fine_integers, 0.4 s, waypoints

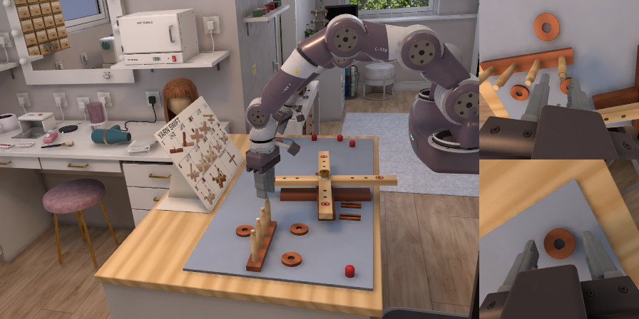R 639 -441 51, 35 -14 -93, -35 -94 1, 66. L 532 229 140, 0 0 -100, -34 -94 0, 29. Base. Camera 269 1273 703, 28 -88 -40, -96 -26 -8
63898,-44071,5054,29671,-5266,5694,6564,53242,22913,13973,30947,-5385,-73,2893,0,0,0

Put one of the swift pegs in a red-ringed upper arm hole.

63919,-44066,5048,29677,-5269,5693,6564,53252,22292,12813,31019,-5393,-93,2893,6,8,5
